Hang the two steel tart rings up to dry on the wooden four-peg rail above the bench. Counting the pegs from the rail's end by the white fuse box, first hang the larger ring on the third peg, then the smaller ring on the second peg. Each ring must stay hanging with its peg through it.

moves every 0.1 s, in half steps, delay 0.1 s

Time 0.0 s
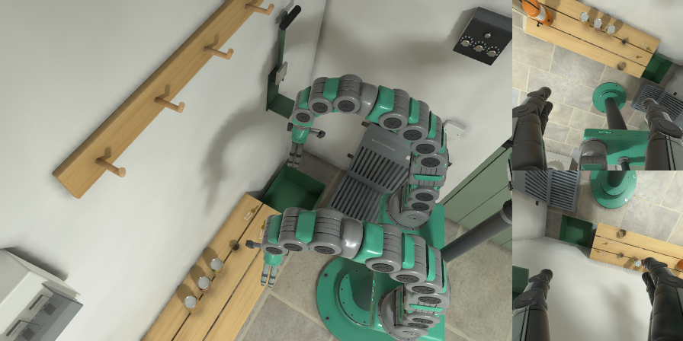C561 R543788434500600500477500403126t500425646i512574647m488574647e604712419 L518789330500600500523500597126t500575645i512426647m488426647e579712317

hold
L499506502
L498518506t500499500i500501500m500501500
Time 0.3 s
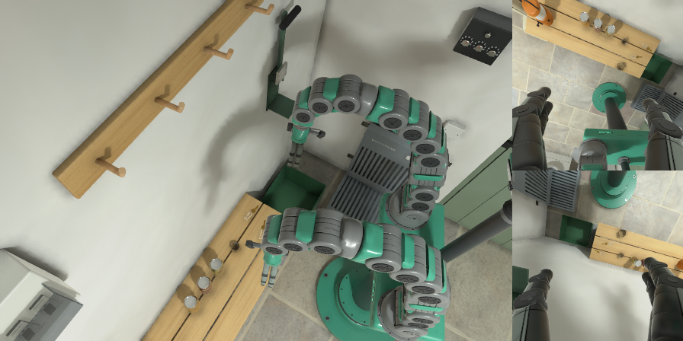C561 R543788434500600500477500403126t500425646i512574647m488574647e604712419 L518789330500600500523500597126t500575645i512426647m488426647e579712317

L494538515501502503500t500497501i500502501m500502501
L491558522502506505500t500493503i500505502m500505502
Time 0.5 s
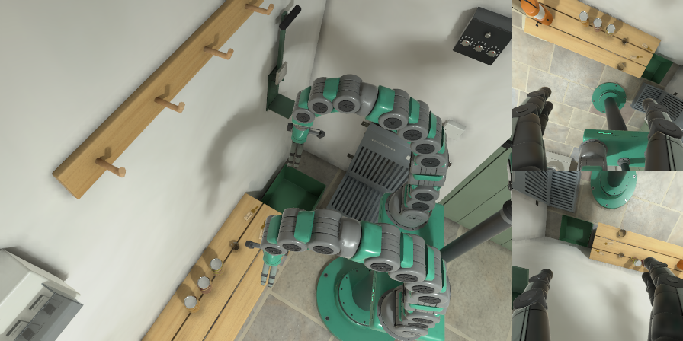C561 R543788434500600500477500403126t500425646i512574647m488574647e604712419 L518791331500600500524500597126t500575646i512427647m488427647e579713317

L492578529501506507500t500498501i500501501m500501501
L490594535501506507500t500493502i500506502m500506502
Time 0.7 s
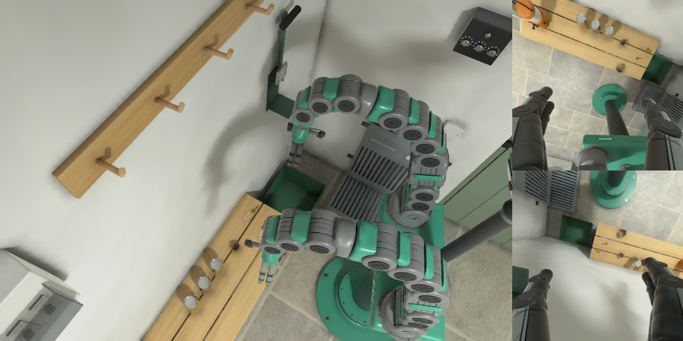C561 R543788434500600500477500403126t500425646i512574647m488574647e604712419 L517799334498600501526500597125t500571647i512429648m488429648e578715318

L487600536503506508500t500501498i500500499m500500499
L487602536503508508500t500496501i500503501m500503501
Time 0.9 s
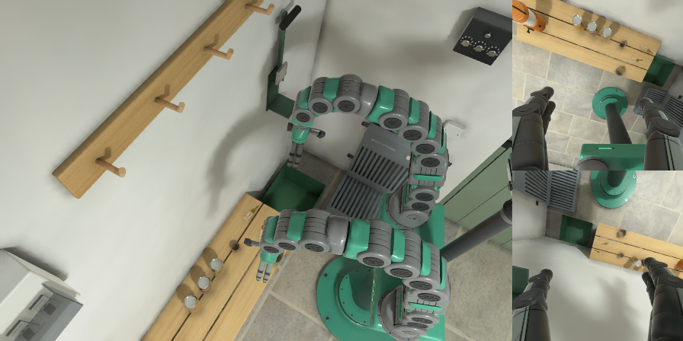C561 R543788434500600500477500403126t500425646i512574647m488574647e604712419 L515809338496600501528500596121t500569648i512430648m488430648e577718321

L489602537502508510500t500488503i500510502m500510502
L491604537503506508500t500501499i500499499m500499499
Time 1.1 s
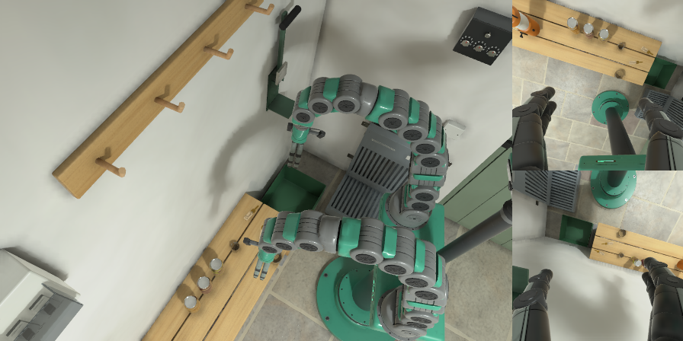C561 R543788434500600500477500403126t500425646i512574647m488574647e604712419 L514820342494600502531500595120t500568647i512431648m488431648e574722324

L493604536505506509500t500495501i500503501m500503501
L497604533504508510500t500507496i500495497m500495497
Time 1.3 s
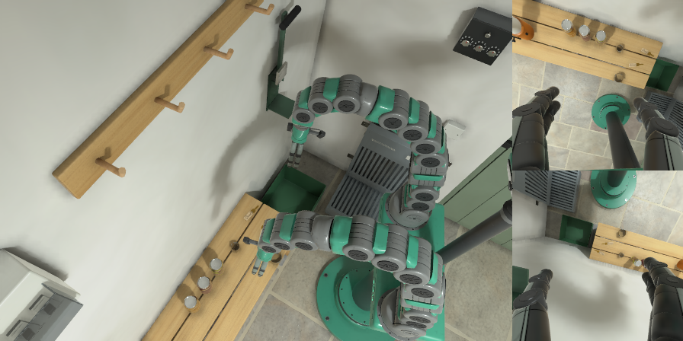C561 R543788434500600500477500403126t500425646i512574647m488574647e604712419 L512832346491600503533500594112t500564648i512435649m488435649e571727328

L504602532505508513500t500502498i500500498m500500498
L511604531507506514500
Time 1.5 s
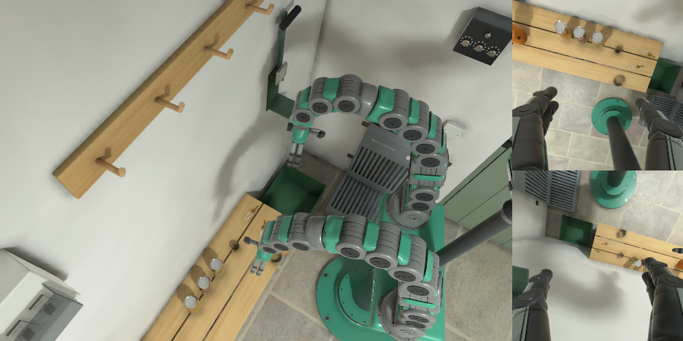C561 R543788434500600500477500403126t500425646i512574647m488574647e604712419 L512843349487599505536500593114t500565647i512434648m488434648e569733331

L513604531508506516500t500499499i500502499m500502499
L518604529506508516500t500492501i500503501m500503501
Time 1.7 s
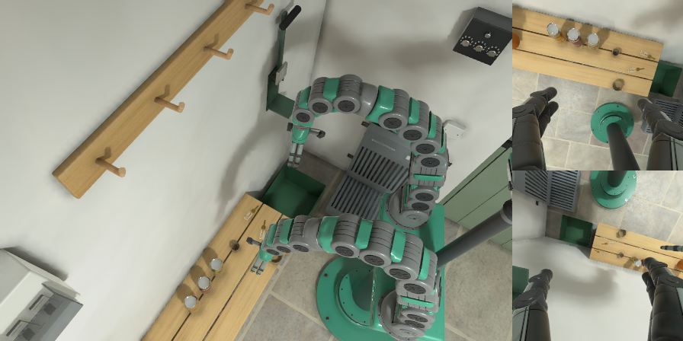C561 R543788434500600500477500403126t500425646i512574647m488574647e604712419 L513854353483598508538500592115t500567646i512434647m488434647e567738333

L520604530506508516500t500498500i500502500m500502500
L518606529508508516500t500495501i500504501m500504501
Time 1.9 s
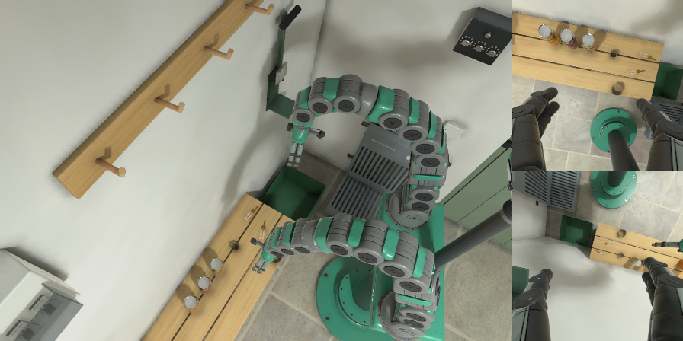C561 R543788434500600500477500403126t500425646i512574647m488574647e604712419 L515865356478597510541500591110t500563646i512436647m488436647e566745336

L519606527508506516500t500488502i500510502m500510502
L521604526508506516500t500500499i500499499m500499499
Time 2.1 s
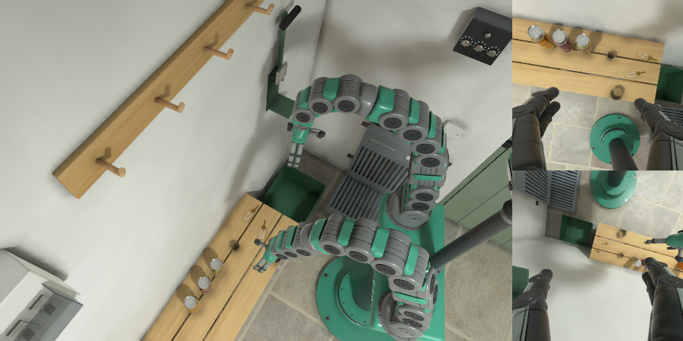C561 R543788434500600500477500403126t500425646i512574647m488574647e604712419 L516877359473595513544500590107t500562647i512438647m488438647e563752338

L528606527508508516500t500495500i500505500m500505500
L533604525510508517500t500506498i500497498m500497498e474596521
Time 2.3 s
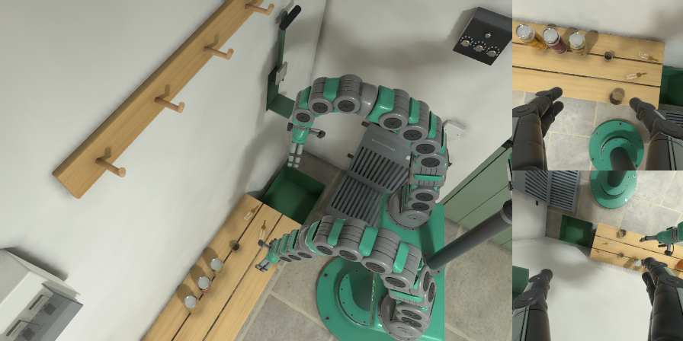C561 R543788434500600500477500403126t500425646i512574647m488574647e604712419 L518888362468593516546500589100t500557647i512440648m488440648e560761341

L538600523510506517500t500501500i500500499m500500499e476602520
L545602523511506515500t500490500i500508500m500508500e476612520
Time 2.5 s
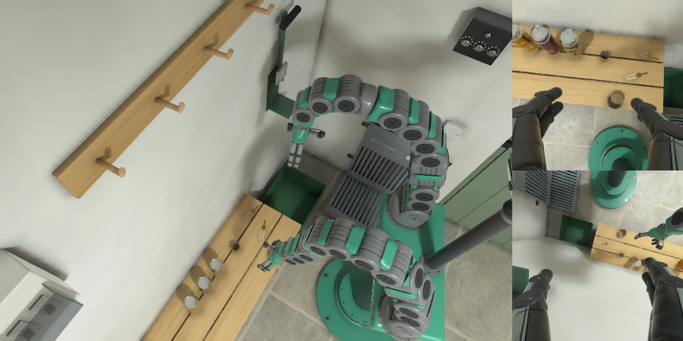C561 R543788434500600500477500403126t500425646i512574647m488574647e604712419 L522899365463591521548500588100t500559646i512441647m488441647e557771343

L543600520512506518500t500499500i500501500m500501500e478622521
L546602519512508518500t500493500i500505501m500505501e482634523
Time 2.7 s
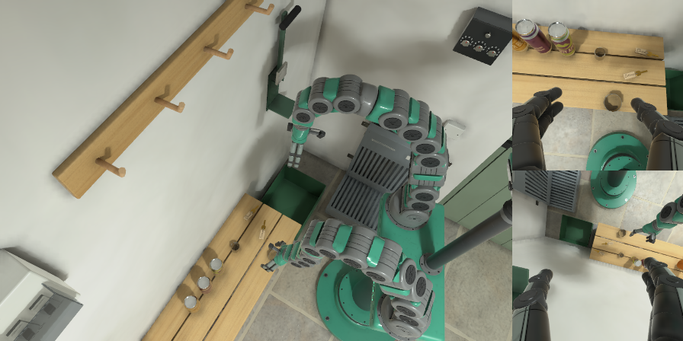C561 R543788434500600500477500403126t500425646i512574647m488574647e604712419 L526910368458588524550500587094t500555647i512444647m488444647e554782346

L544598519512508518500t500505499i500499500m500499500e489638526
L544596519512506518500t500499500i500503500m500503500
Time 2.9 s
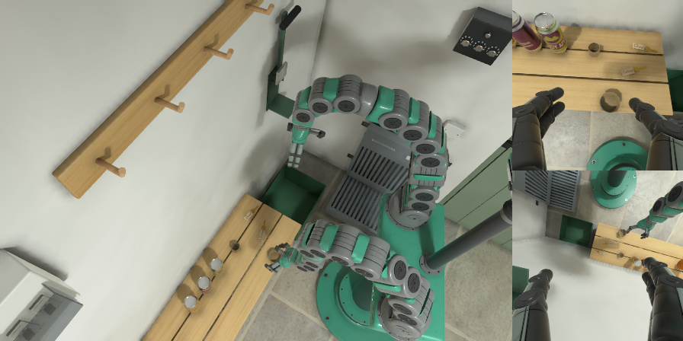C561 R543788434500600500477500403126t500425646i512574647m488574647e604712419 L531920370454584529553500585092t500554647i512444647m488444647e552796348

L542590518510506517500t500504499i500498499m500498499
L539584516509506515500t500494500i500504500m500504500
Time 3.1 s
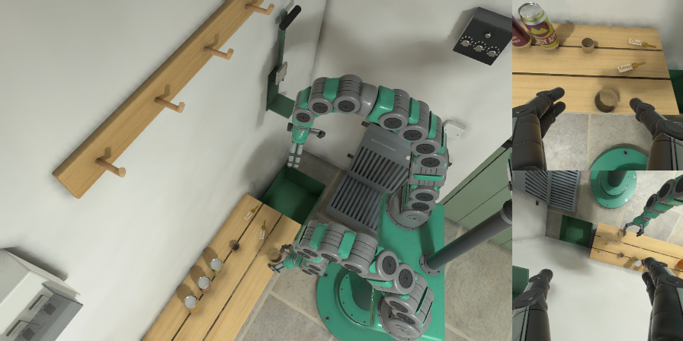C561 R543788434500600500477500403126t500425646i512574647m488574647e604712419 L535930372449580533554500584093t500555646i512445647m488445647e552811352

L532568511508504512500t500501499i500499499m500499499
L523548507507502509500
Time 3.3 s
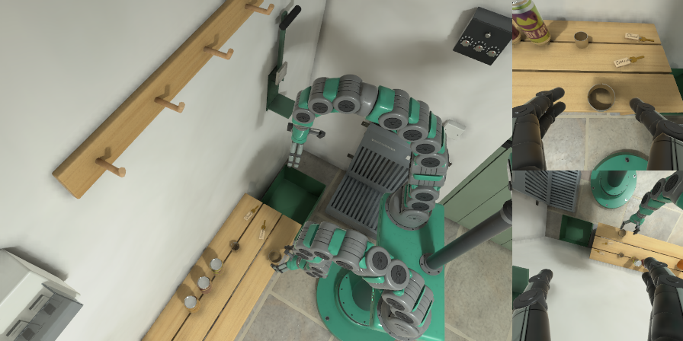C561 R543788434500600500477500403126t500425646i512574647m488574647e604712419 L538939374446576536556500583091t500554646i512446647m488446647e552824354

L514528504504502506500
L506512502
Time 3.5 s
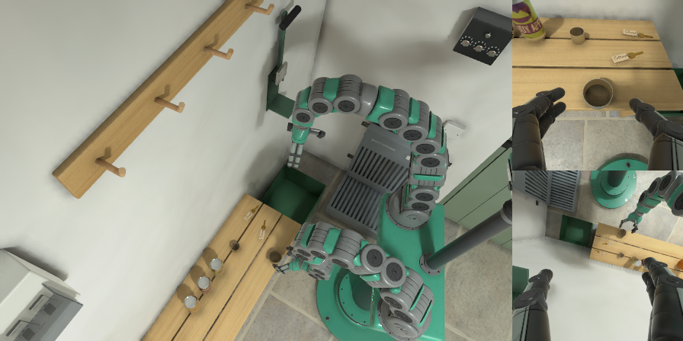C561 R543788434500600500477500403126t500425646i512574647m488574647e604712419 L541943375444573538557500582093t500556645i512445646m488445646e554835356

hold
hold
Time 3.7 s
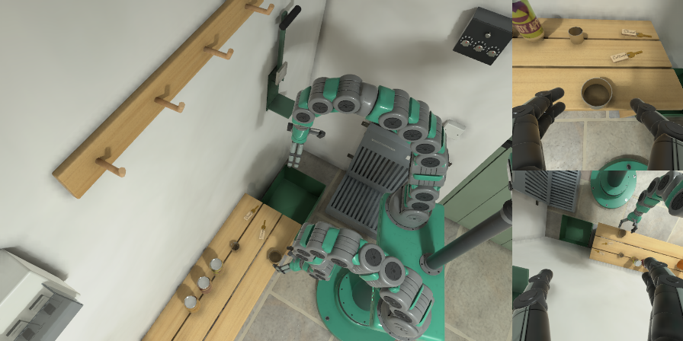C561 R543788434500600500477500403126t500425646i512574647m488574647e604712419 L541943375444573539557500582094t500556645i512445646m488445646e554835356

hold
L497504501
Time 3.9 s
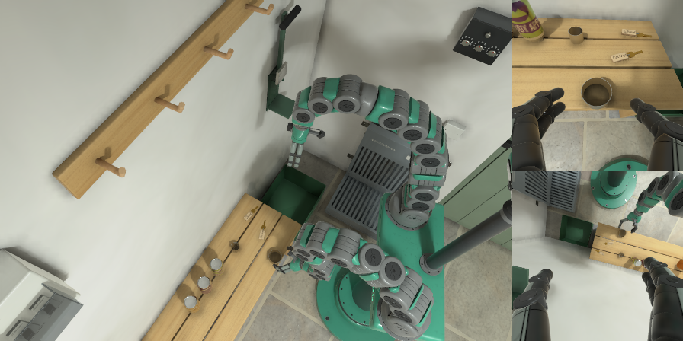C561 R543788434500600500477500403126t500425646i512574647m488574647e604712419 L541944375444573539557500582094t500556645i512445646m488445646e554835356

L495510502t500497500i500503500m500503500
L491518507t500496501
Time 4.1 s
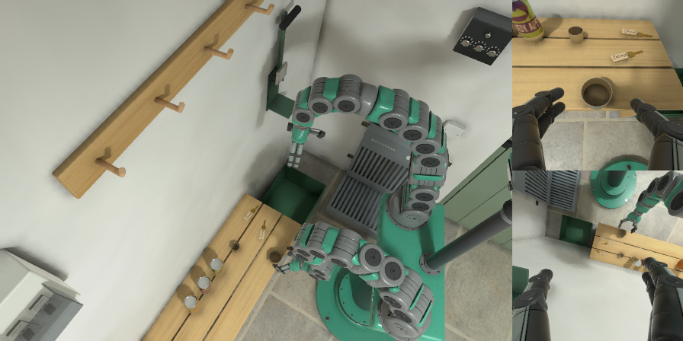C561 R543788434500600500477500403126t500425646i512574647m488574647e604712419 L540944375444573539557500582094t500556645i512445646m488445646e554836356

L485526509t500498500e498522510
L482532512e495526511
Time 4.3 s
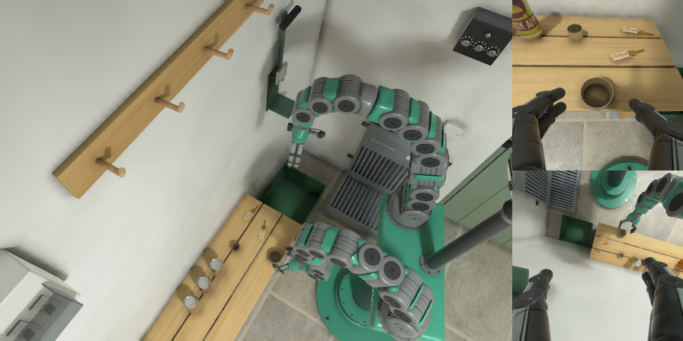C561 R543788434500600500477500403126t500425646i512574647m488574647e604712419 L539947376444573539557500582089t500553646i512447646m488447646e553837357

L481534514t500497500i500504501m500504501e494528510
L484532513501500498500t500497500i500506500m500506500e496526509
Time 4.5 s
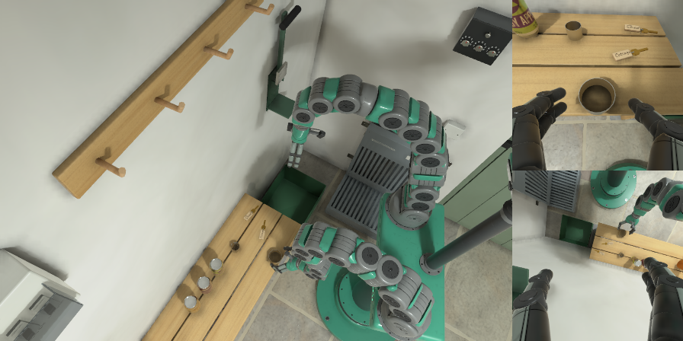C561 R543788434500600500477500403126t500425646i512574647m488574647e604712419 L537950377444573539557500582089t500553646i512447646m488447646e553840358

L485532511
L488528508t500498500i500505500m500505500
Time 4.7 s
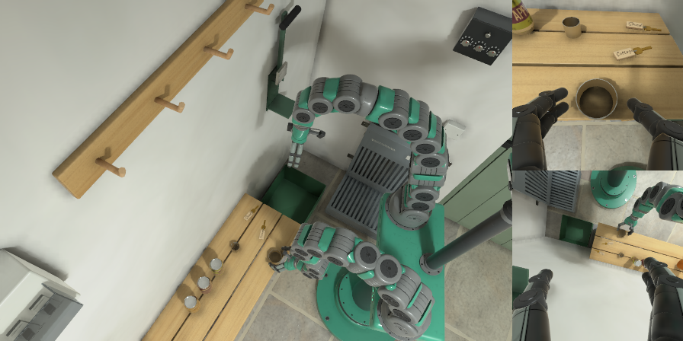C561 R543788434500600500477500403126t500425646i512574647m488574647e604712419 L535954379444573539557500582083t500551646i512451647m488451647e552843359

L493520506t500498500i500504500m500504500
L496512505t500498500
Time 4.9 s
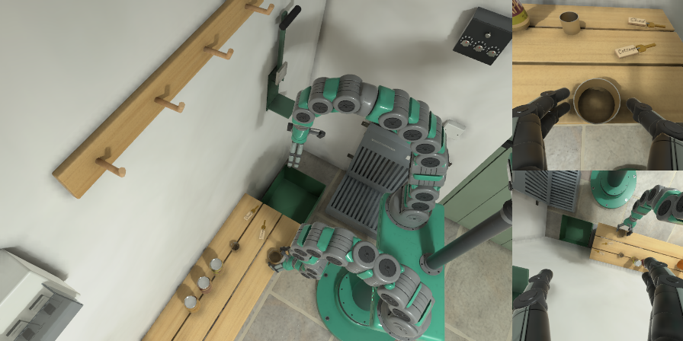C561 R543788434500600500477500403126t500425646i512574647m488574647e604712419 L534957380445574539557500582080t500550646i512453646m488453646e552846359

L496508505t500497500
Lt500500499
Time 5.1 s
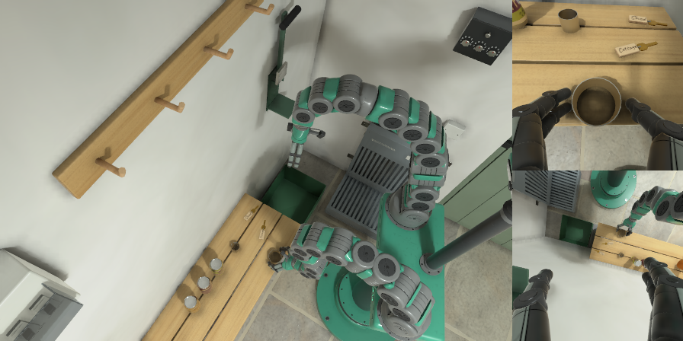C561 R543788434500600500477500403126t500425646i512574647m488574647e604712419 L534958380444574539557500582077t500549646i512455646m488455646e552847360

Lt500496500i500504500m500504501
L497502501t500493500i500507500m500508500
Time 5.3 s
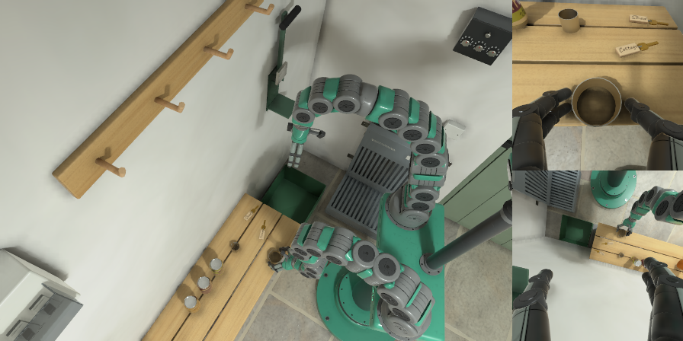C561 R543788434500600500477500403126t500425646i512574647m488574647e604712419 L534958380444574538557500582076t500548645i512455646m488455646e552847360

Lt500489500i500509500m500510500
Lt500490500i500509500m500511500
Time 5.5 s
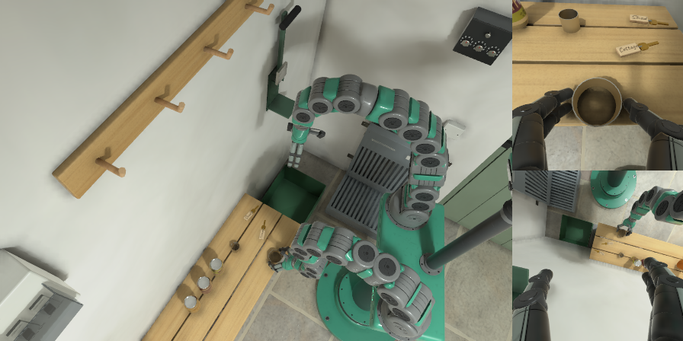C561 R543788434500600500477500403126t500425646i512574647m488574647e604712419 L534958380444574538557500582069t500544645i512459646m488456646e552847360

Lt500491499i500509499m500512500
Lt500492499i500509499m500513500
